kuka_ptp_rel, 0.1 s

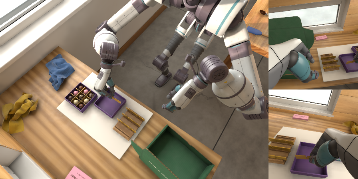R joints 77 31 -35 118 37 -91 64, 746 -59 83, 1 38 -92, 99 -11 -4, 0, tips 21 45 154, 26 62 154, 9 56 79. L joints 75 51 -13 135 58 -99 71, 637 224 232, 10 -41 -91, -97 -25 0, 18, tips 21 -31 153, 23 -84 155, 9 -54 93. Torso joints 283. Base. Camera 1008 335 1038, -35 -29 -89, -65 76 0

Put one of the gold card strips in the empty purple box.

R: PTP_REL {A1 -0.24, A2 -0.06, A3 -0.13, A4 -0.14, A5 -0.26, A6 0.28, A7 -0.05}
R: GRIP(0.5)
R: SET_thumb({thumb_x 1.1, thumb_y 1.3, thumb_z -0.2})
R: SET_index({index_x -0.4, index_y 1.9, index_z 0.7})
L: PTP_REL {A1 -0.04, A2 0.00, A3 0.01, A4 -0.05, A5 0.00, A6 0.04, A7 -0.04}
L: GRIP(17.4)
